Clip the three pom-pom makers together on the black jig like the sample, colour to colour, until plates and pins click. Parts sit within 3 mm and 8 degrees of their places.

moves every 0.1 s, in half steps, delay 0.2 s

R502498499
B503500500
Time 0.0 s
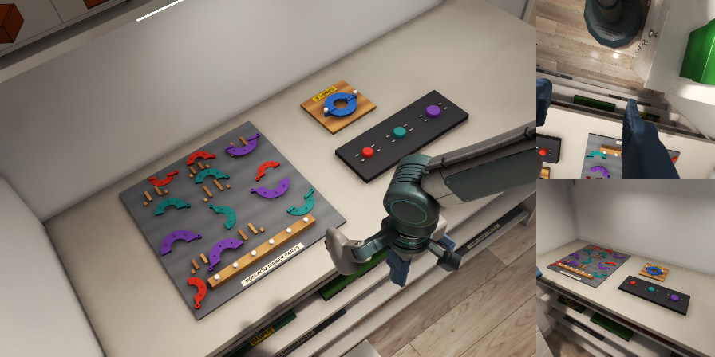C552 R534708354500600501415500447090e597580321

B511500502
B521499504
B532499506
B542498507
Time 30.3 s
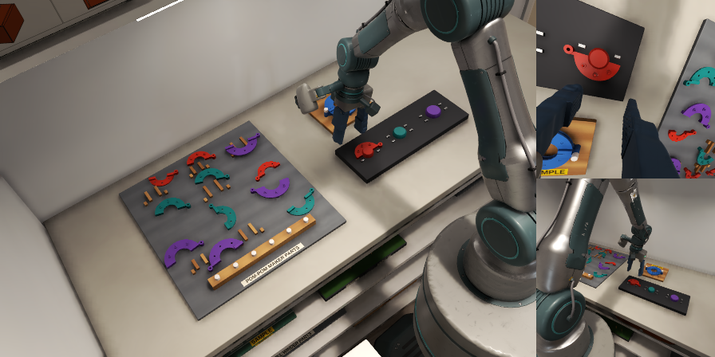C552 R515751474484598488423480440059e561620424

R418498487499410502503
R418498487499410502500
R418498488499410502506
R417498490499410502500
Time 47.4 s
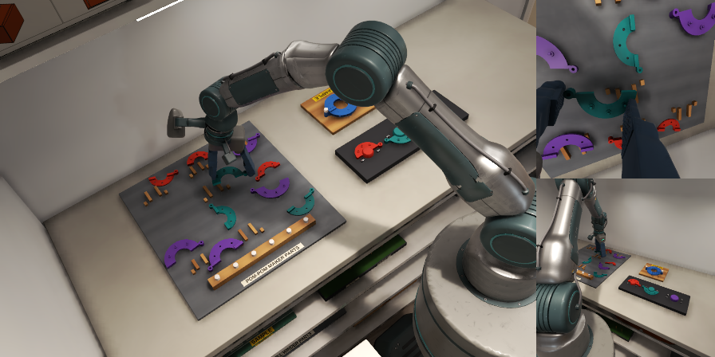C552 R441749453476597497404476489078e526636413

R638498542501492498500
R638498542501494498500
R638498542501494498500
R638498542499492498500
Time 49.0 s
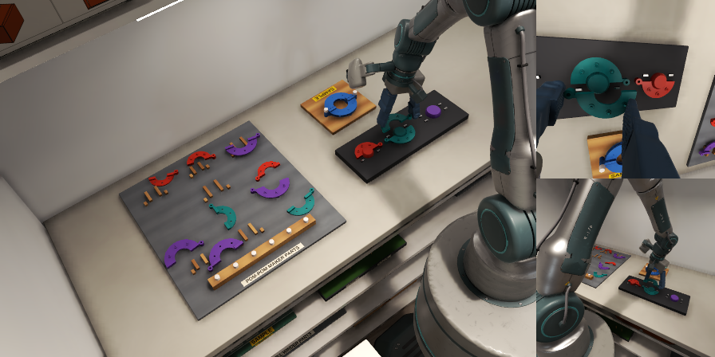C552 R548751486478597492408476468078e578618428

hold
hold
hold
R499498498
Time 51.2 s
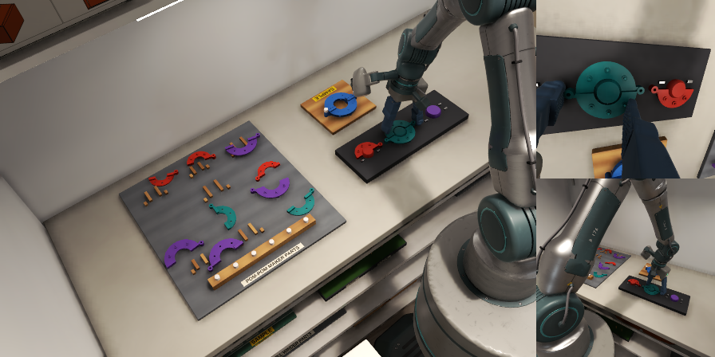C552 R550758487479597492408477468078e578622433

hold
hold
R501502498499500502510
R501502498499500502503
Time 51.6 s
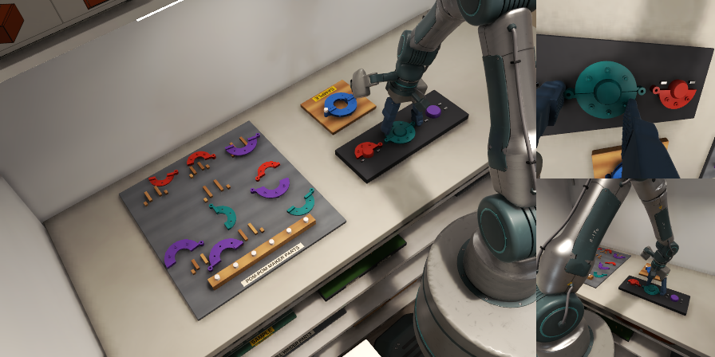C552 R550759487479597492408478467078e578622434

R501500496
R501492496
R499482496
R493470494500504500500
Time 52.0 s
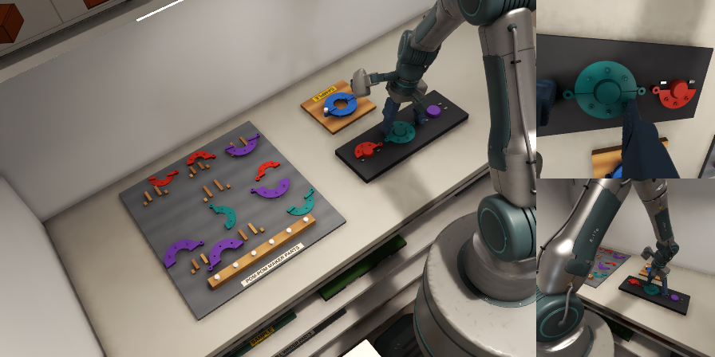C552 R550759487478597492408477468081e578622434

R480464490501508498500
R452472480501518498500
R424484467501530498500
R402494457501540498500
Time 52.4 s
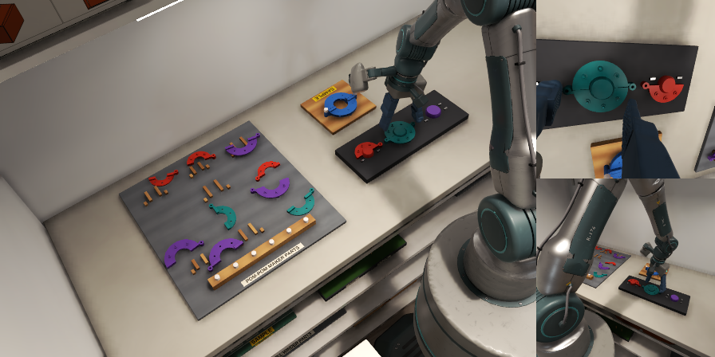C552 R548754485479597493407478472081e578619430

R389496451501544498500
R382496449500548500500
R382496447500548500500
R382498447500548500500
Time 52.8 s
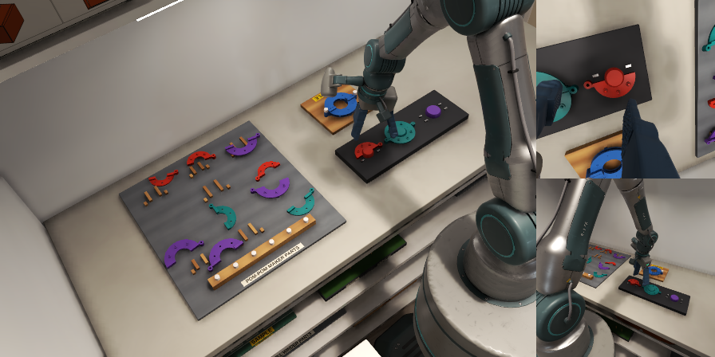C552 R527753477479598499402479500081e569617423

R382498449500548500500
R382498449500550500500
R382498449500550500500
R382498449498548499500
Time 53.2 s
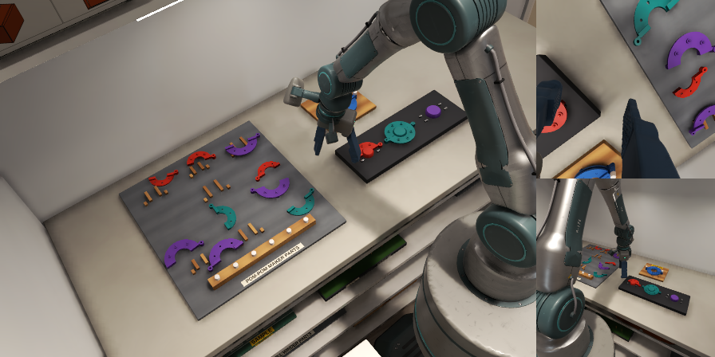C552 R502753466482598507408480534081e557617416

R384498449498548499500
R384496449498550499500
R384496447500550500500
R384498447500550500500
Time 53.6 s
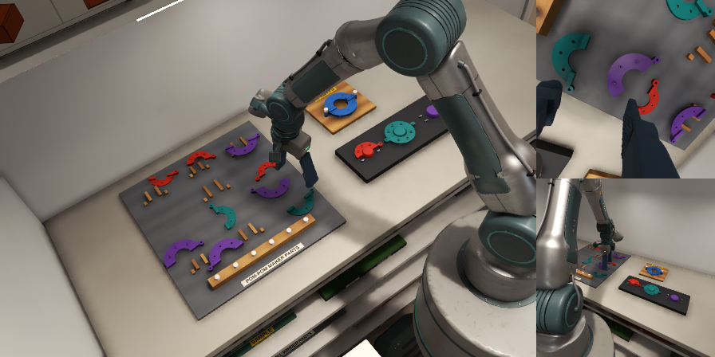C552 R477753455486598512425482564081e543621409

R386500450498548499500
R395500454498544501500
R410502459498538501500
R438510469499528502500
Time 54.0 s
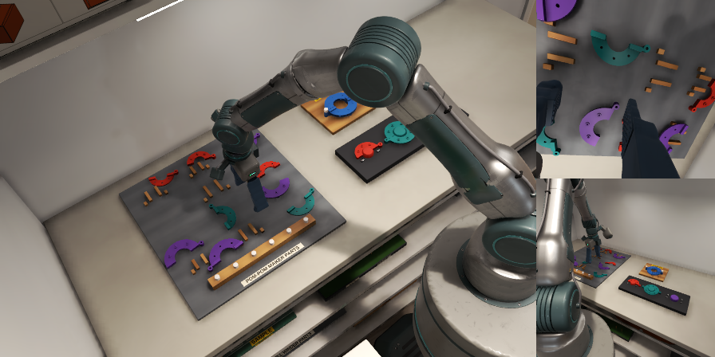C552 R452753445493599515452483586081e528630404

R463518483499516502500
R485518494499508502500
R497514497
R502508499
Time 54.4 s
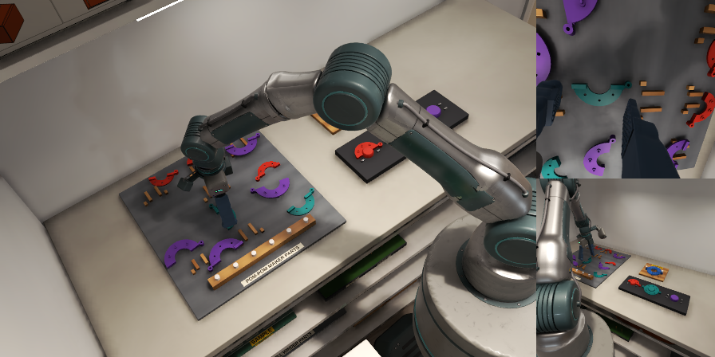C552 R439756439495599516468483593081e518639401

hold
hold
hold
R502496501
R502498501
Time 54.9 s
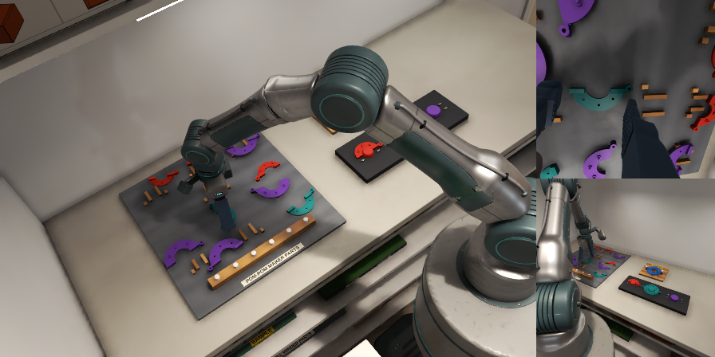C552 R439758439495599516469483593081e517640401

R501508498
R499518496
R499520496
R501516498
R502512499
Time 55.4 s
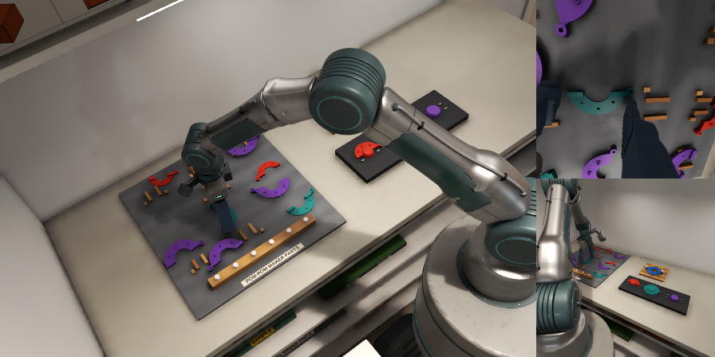C552 R439761438495599516469483593081e516641401

R503508497
R503504497
hold
R504500499
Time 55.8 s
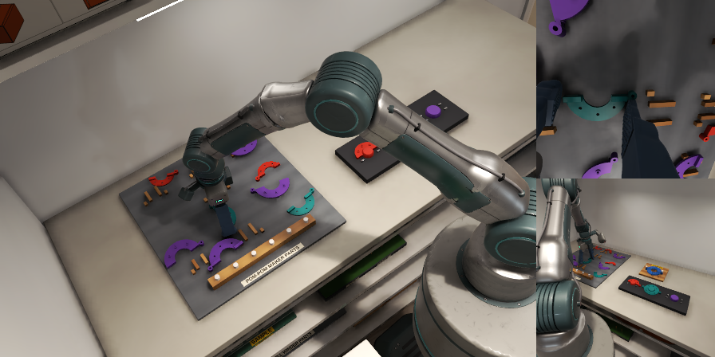C552 R439763438495599516469483593081e514643401

hold
R504500499500500500492
hold
hold
hold
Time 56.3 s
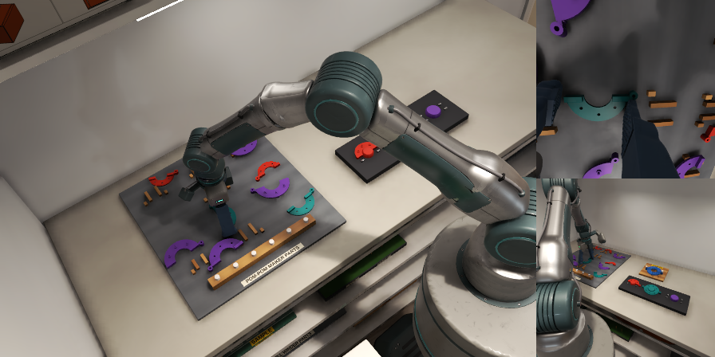C552 R439763438495599515469484594081e514643402

hold
R501500502
R501500502504500501495
hold
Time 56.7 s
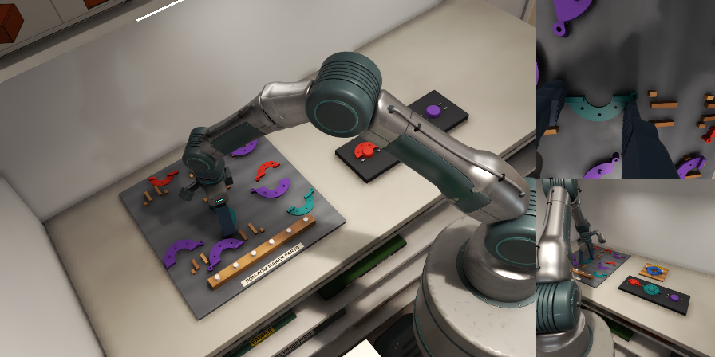C552 R439763438495599514468485594077e514643402

hold
R502490501
R504478501
R508460502502496501500
R517450505500492500500
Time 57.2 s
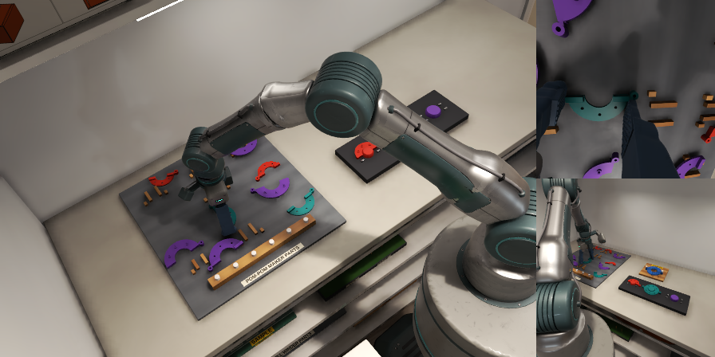C552 R439763438495599515469484594077e514643401

R541446516499484502500
R567448528500474500500
R595458540498464499500
R612474545498456499500
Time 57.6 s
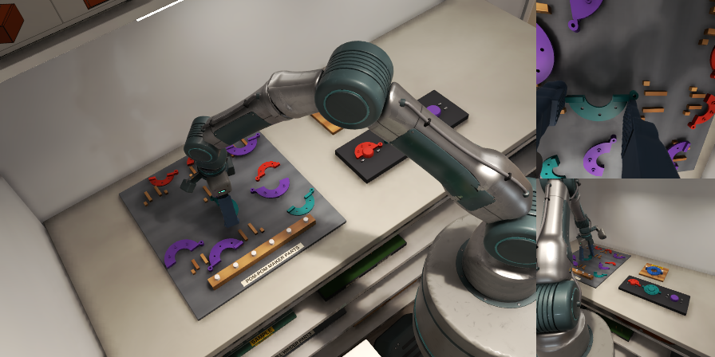C552 R442754439494599516463483591077e520636401

R619488549500452500500
R619494548500450500500
R619498548501450498500
R621498550501450498500
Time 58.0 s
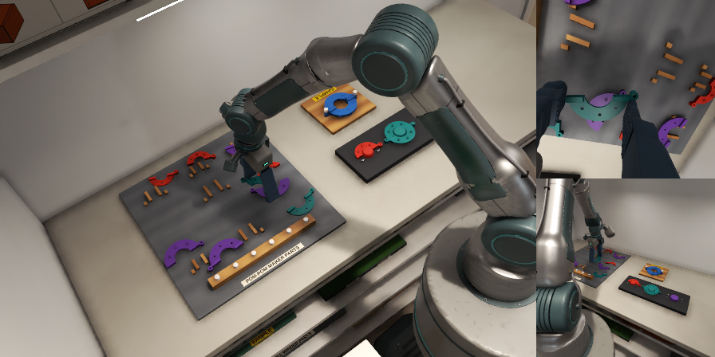C552 R464749449489599512437483576077e535624405

R621498550501452498500
R621498548501452498500
R621498548501450498500
R621496550500450500500
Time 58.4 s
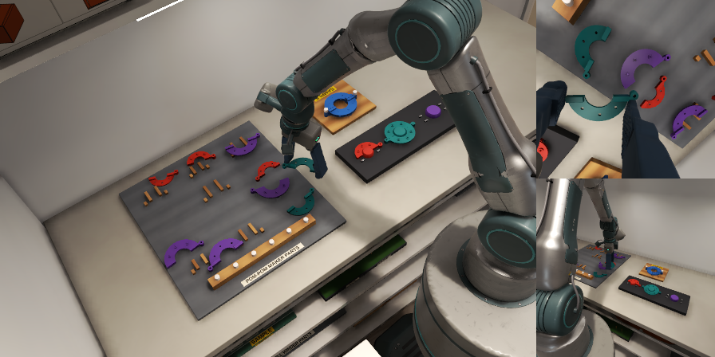C552 R489749459486599508414484549077e549618410

R621498550500450500500
R619498548501450498500
R619498548501450498500
R618498547501450498500
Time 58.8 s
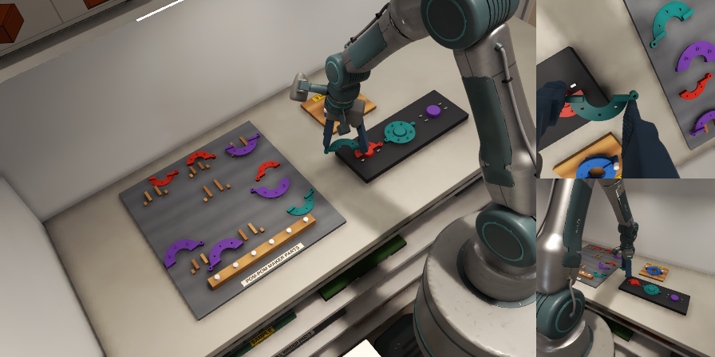C552 R514749470483599502403483516077e562615416

R610500545502454499500
R597504539502460499500
R569512527501470496500
R541520516501482496500
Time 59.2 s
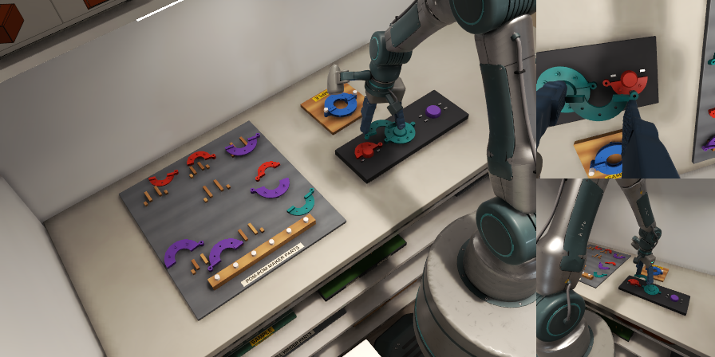C552 R538749480483599497403483481077e573615422

R515520505501492498500
R504516499
hold
hold
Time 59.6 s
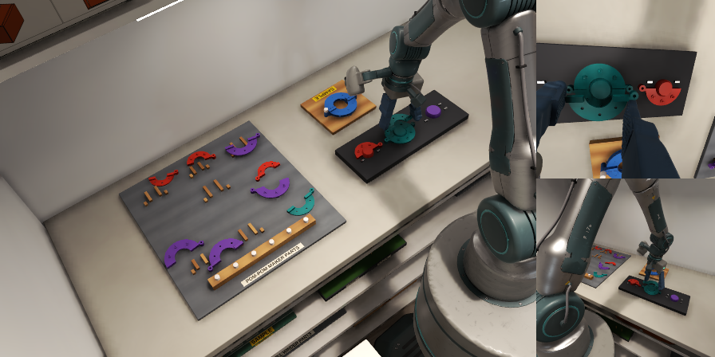C552 R549753484485599495407484467077e576618427

R499498498
hold
R501500498500498500500
R501504498
R499510498
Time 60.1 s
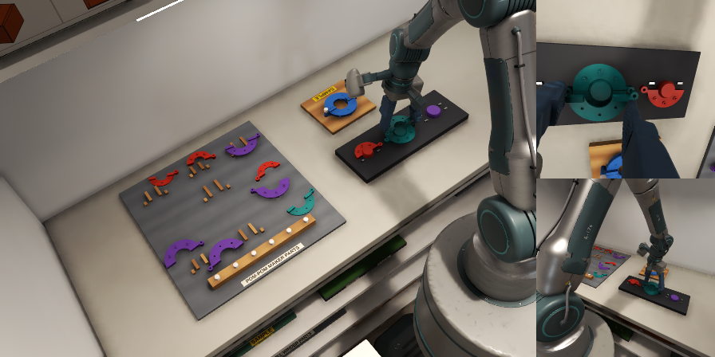C552 R549754484485599495407484467077e576618427

R499512498498500499500
R499508498
R501504498
R501502496
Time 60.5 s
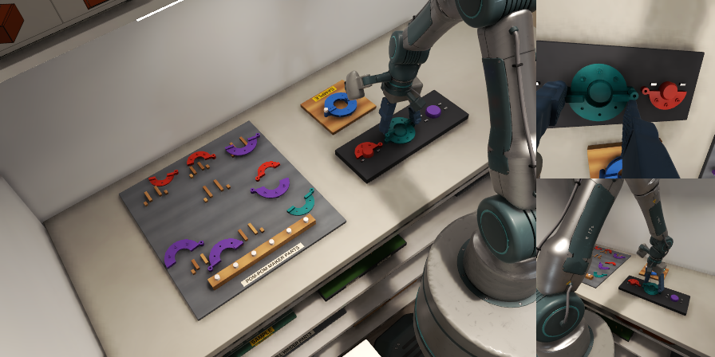C552 R549756484485599494407484466077e575619429

R501502496
R499502498
R499504498
R501504498
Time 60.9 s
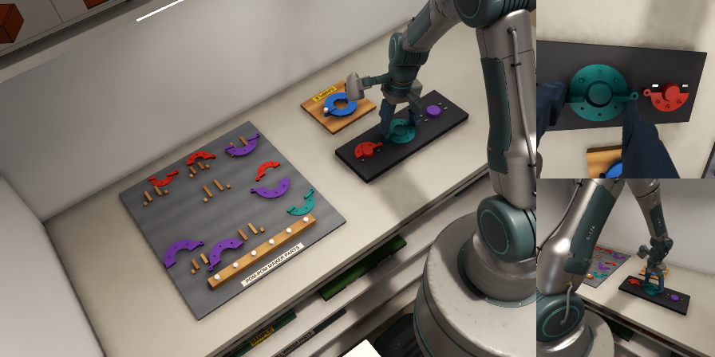C552 R549757484485599494407484466077e575620430

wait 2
R501500498
R499498498
hold
R501498498502500501510
R501498498502500501503
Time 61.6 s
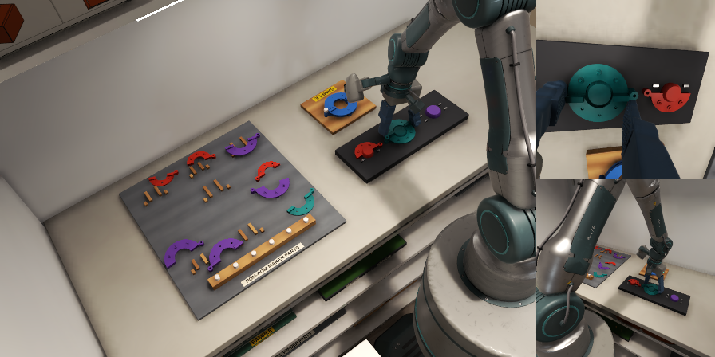C552 R548758484486599494407484466077e575620430

hold
R499494498501500498500
R499490498501500496500
R499486498503500490500
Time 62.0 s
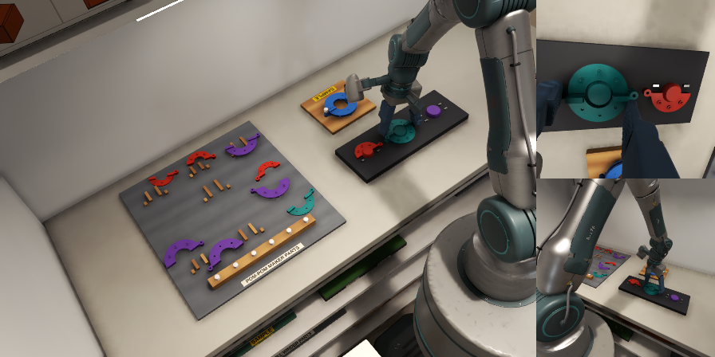C552 R548758484485599495407484466086e575620430

R501486498507500483500
R509488505508500481500
R518494511508500481500
R527498521504500487500
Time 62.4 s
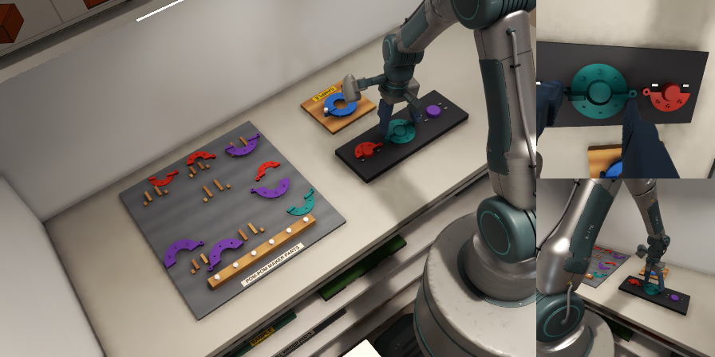C552 R548756484492600497406492466080e573619428

R531502524502498492500
R529504521
R523508515
R511510505
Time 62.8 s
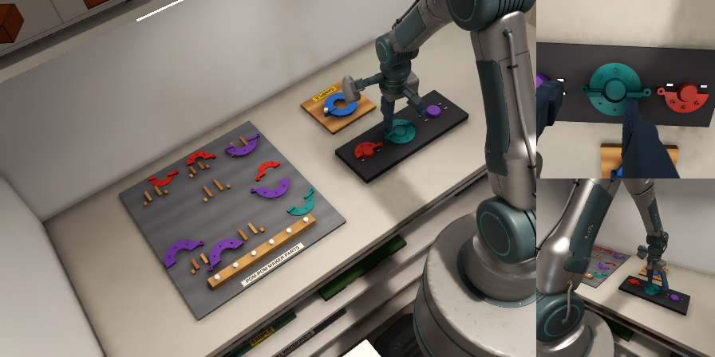C552 R553756488502600500406502466080e573620429

R504512501
R501514498
R501522498
R501530498
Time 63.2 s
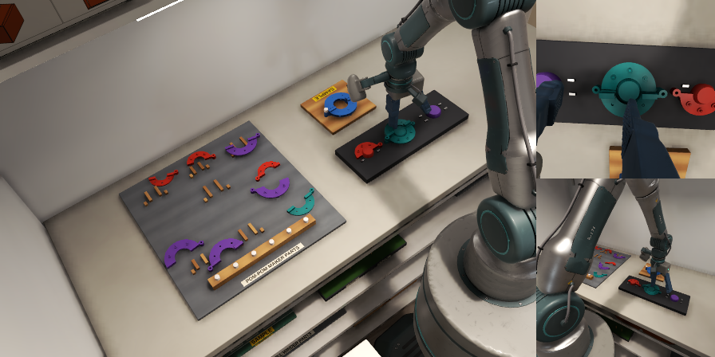C552 R556757491502600500406502465080e574621431

R501534498
R499534498
hold
R499526498
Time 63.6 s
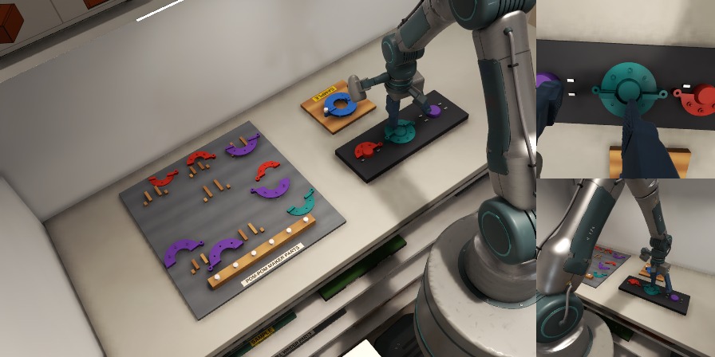C552 R556758491502600501406502465080e573621432

R499516498
R499508498
R499502498
R499500498
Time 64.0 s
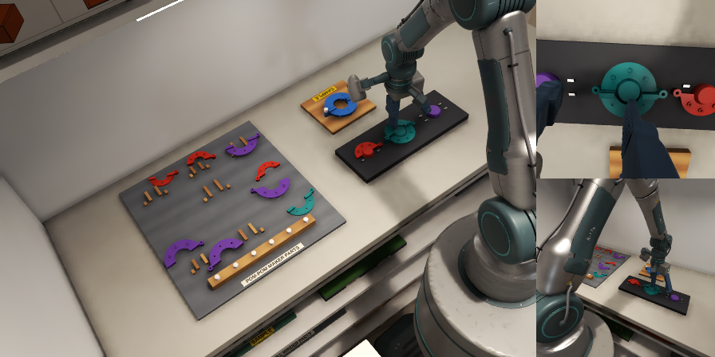C552 R556758491502600501406502465080e573621431

hold
hold
R499492498
R499482498
R494472492
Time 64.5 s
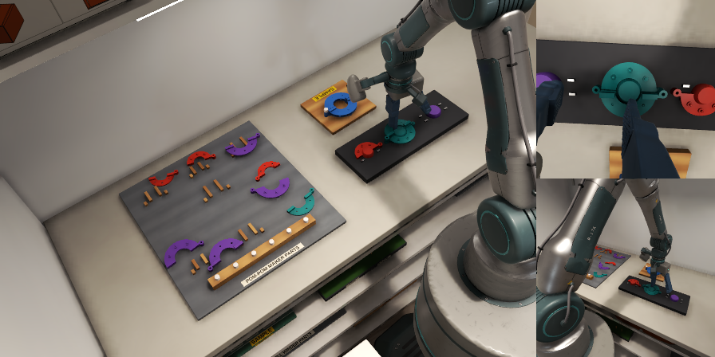C552 R556758491502600500406502465080e573621431

R486472483500496500500
R464480467499488504500
R439490451498482506500
R418496432498476508500
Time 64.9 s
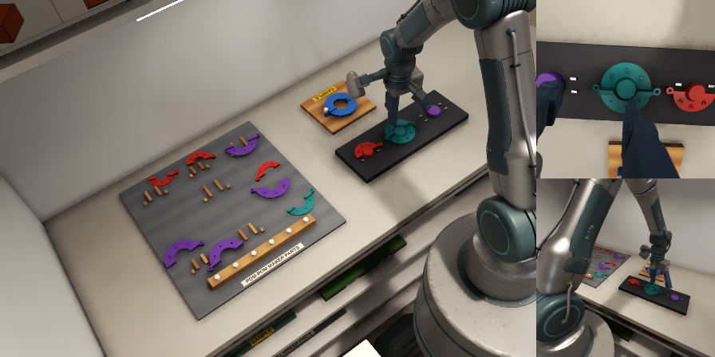C552 R555753489502600500407502464080e574619428

R403498419495472509488
R398498414493470510500
R398498414493468510470
R398498414493468510500
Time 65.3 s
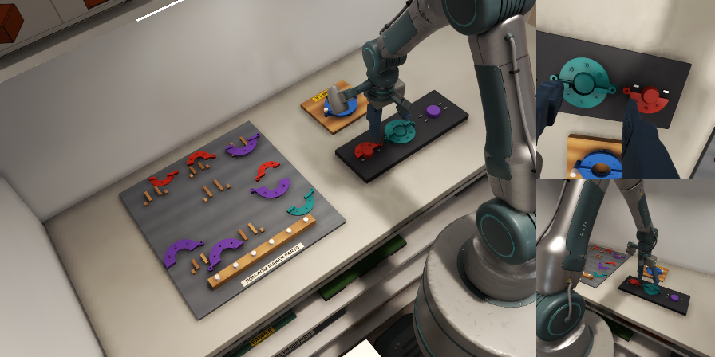C552 R539752477497600499414497450078e568616421

R399498412493468510486
R398498414491470510500
R400496414491470510500
R407498421491472508500
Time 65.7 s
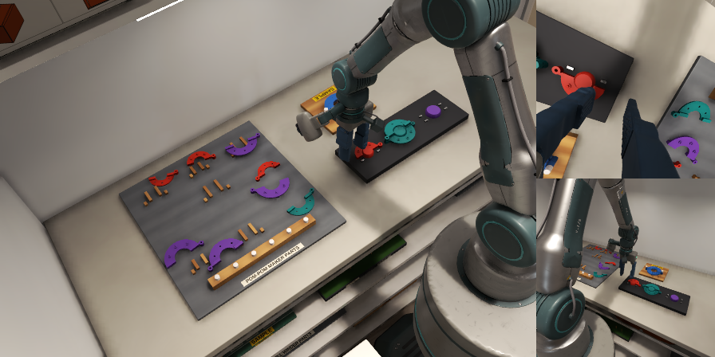C552 R518753459493599493428490431040e560616415

R418502430491474508500
R444510450492482506500
R467518470494490505500
R487518488
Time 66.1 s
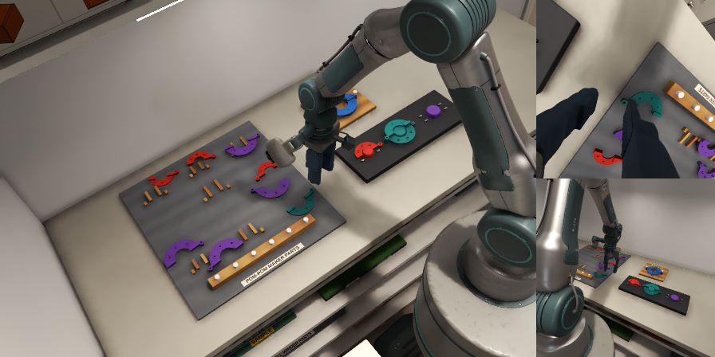C552 R498753443490599486444483419040e551617410

R497516497
hold
R502502499500500500500
R502498499
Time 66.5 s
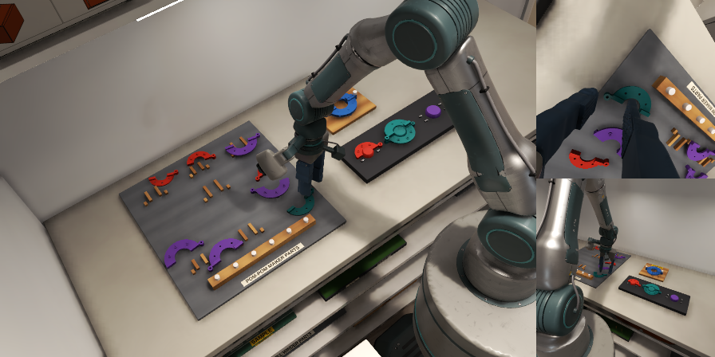C552 R494757439489598483448480417040e547620411

hold
hold
hold
R504498501
hold
